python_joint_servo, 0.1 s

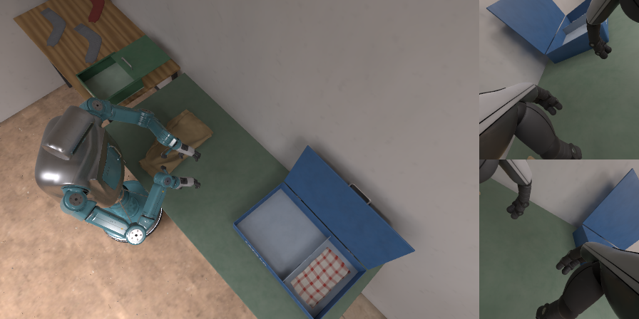R joints 63 26 -65 106 32 -85 57, 520 -74 163, 0 0 -100, 99 16 0, 70, tips 15 4 124, 21 89 126, 4 89 125. L joints 46 18 -43 108 19 -95 40, 517 95 162, 0 0 -100, -99 12 0, 70, tips 15 -5 124, 22 -89 126, 4 -89 125. Torso joints 341. Base. Camera 714 -652 1827, 5 40 -91, 100 -2 4
right.servo_j([1.094, 0.462, -1.133, 1.847, 0.556, -1.488, 0.995])
right.gripper.move(0.070)
right.move_thumb(0.015, 0.004, 0.124)
right.move_index(0.021, 0.089, 0.126)
right.move_middle(0.004, 0.089, 0.125)
left.servo_j([0.795, 0.322, -0.743, 1.890, 0.325, -1.649, 0.705])
left.gripper.move(0.070)
left.move_thumb(0.015, -0.005, 0.124)
left.move_index(0.022, -0.089, 0.126)
left.move_middle(0.004, -0.089, 0.125)
torso.move(0.341)
base.move(0.000, 0.000, 0.000)

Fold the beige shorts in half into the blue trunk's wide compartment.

right.servo_j([1.093, 0.463, -1.132, 1.848, 0.556, -1.487, 0.995])
left.move_index(0.022, -0.090, 0.126)
left.move_middle(0.004, -0.090, 0.125)
base.move(0.000, -0.003, 0.015)
